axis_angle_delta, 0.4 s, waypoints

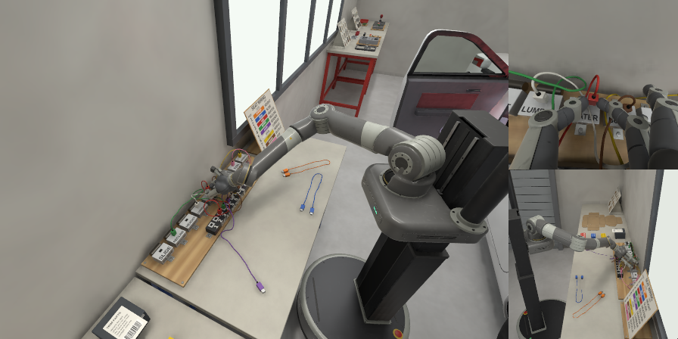R 784 -226 84, 69 -34 -64, -34 -93 12, 13, tips 0 -20 176, 30 95 177, 0 16 178, -30 95 176. Base. Camera 528 639 951, 4 -76 -65, -100 -4 -1

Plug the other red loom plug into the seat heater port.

position: 0.1 1.3 0.2; rotation: -0.66 -0.74 0.12 0.1; gripper: 0.0; thumb: 0.0 0.7 -0.3; index: 0.0 0.0 0.0; middle: 0.0 -1.0 -0.3
base: 0.0 0.0 0.0
